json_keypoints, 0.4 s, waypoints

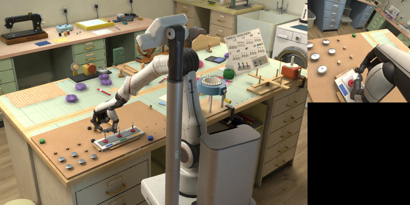R 543 230 96, -8 9 -99, 73 68 0, 12, tips 25 43 155, 25 87 157, 9 64 89, -14 60 80, -31 59 72. Base. Camera -973 645 1042, 81 -37 -45, -41 -91 0
{"arm": {"points": [553.1, 218.5, 215.3, 531.5, 218.8, 96.2, 554.4, 240.4, 96.2], "thumb": [24.6, 42.5, 154.6], "index": [24.9, 87.0, 156.9], "middle": [9.3, 63.7, 89.4], "ring": [-14.4, 60.4, 79.8], "little": [-31.0, 59.1, 72.3]}, "base": [0.0, 0.0, 0.000]}

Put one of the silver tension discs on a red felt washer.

{"arm": {"points": [553.1, 218.8, 210.0, 535.7, 223.0, 90.9, 550.3, 236.6, 90.9], "thumb": [25.5, 53.3, 150.4], "index": [27.2, 77.0, 152.5], "middle": [9.3, 63.8, 89.5], "ring": [-14.7, 60.8, 79.5], "little": [-30.4, 59.0, 72.3]}, "base": [-0.1, -0.1, 0.000]}
